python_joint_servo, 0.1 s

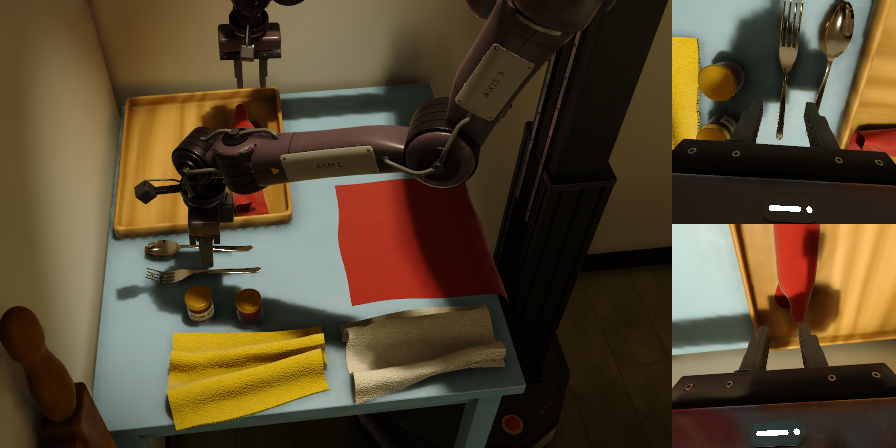R joints -6 7 2 96 -21 -86 -70, 428 -267 133, 5 -10 -99, 100 1 5, 32. L joints 18 -1 -21 60 -12 -71 32, 523 90 72, 9 0 -100, 0 -100 0, 46. Torso joints 944. Base. Camera 405 903 1039, -8 -65 -75, -99 12 0
right.servo_j([-0.105, 0.125, 0.029, 1.668, -0.368, -1.507, -1.221])
right.gripper.move(0.032)
left.servo_j([0.312, -0.012, -0.367, 1.042, -0.207, -1.247, 0.554])
left.gripper.move(0.046)
torso.move(0.944)
base.move(0.000, 0.000, 0.000)

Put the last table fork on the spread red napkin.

left.servo_j([0.314, -0.013, -0.365, 1.039, -0.208, -1.248, 0.553])
left.gripper.move(0.043)
